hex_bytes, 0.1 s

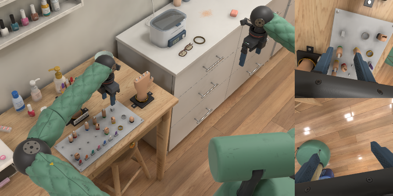R 458 1044 1207, 0 100 0, 73 0 68, 110. L -164 1211 1103, 0 100 0, 73 0 -69, 46. Base. Camera 1313, 1 74 68, 100 -1 0

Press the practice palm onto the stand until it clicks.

8008008008008008000008EE83976180080080095F800800800
